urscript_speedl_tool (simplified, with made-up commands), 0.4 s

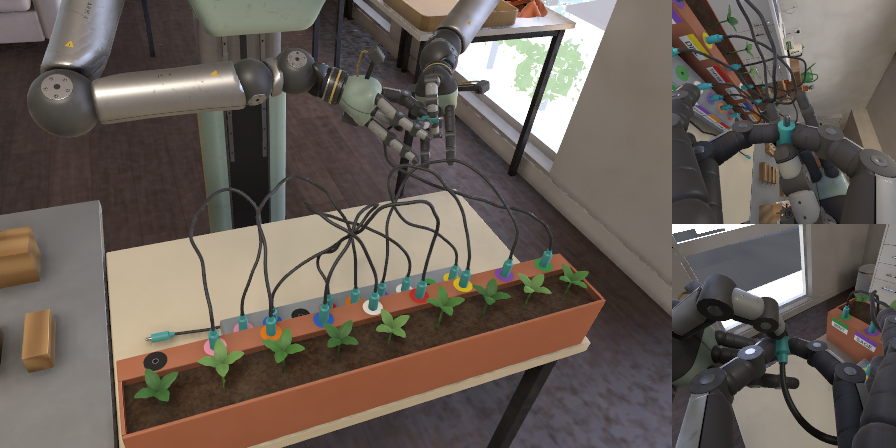R 179 442 820, 96 24 -15, -17 7 -98, 8, tips 0 -15 145, 23 84 142, 0 10 146, -23 88 141. L 197 443 813, -17 7 -98, -28 -96 -2, 7, tips 0 14 128, 23 -78 145, 0 -10 130, -23 -89 140. Base. Camera 711, 4 64 77, 100 -7 0

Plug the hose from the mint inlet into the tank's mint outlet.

right: speedl(in_tool([0.000, 0.000, 0.000, 0.00, 0.00, 0.00]), a=5)
right: rq_move(255)
right: set_thumb([0.000, 0.016, -0.014])
right: set_index([0.000, -0.006, 0.002])
right: set_middle([0.000, -0.021, -0.023])
right: set_ring([0.000, -0.005, 0.003])
left: speedl(in_tool([0.000, 0.000, 0.000, 0.00, 0.00, 0.00]), a=5)
left: rq_move(236)
left: set_thumb([0.000, 0.030, 0.014])
left: set_index([0.000, 0.000, 0.000])
left: set_middle([0.000, -0.039, 0.021])
left: set_ring([0.000, 0.000, 0.000])
set_base([0.000, 0.000, 0.000])
